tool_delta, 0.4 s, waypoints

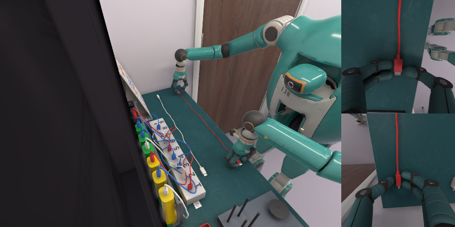R 32 615 948, -4 100 -2, -92 -5 -40, 15, tips 0 -17 145, 12 15 147, -12 16 147. L 256 631 416, 0 100 0, 93 0 38, 22, tips 0 20 129, 12 -19 131, -12 -19 131. Base. Camera 633, -3 65 76, 100 4 0

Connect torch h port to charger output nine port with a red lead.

R500500503500500500485t500507499i500492499m500493499 L500500503500500500488t500496500i500507500m500508500 B500500500
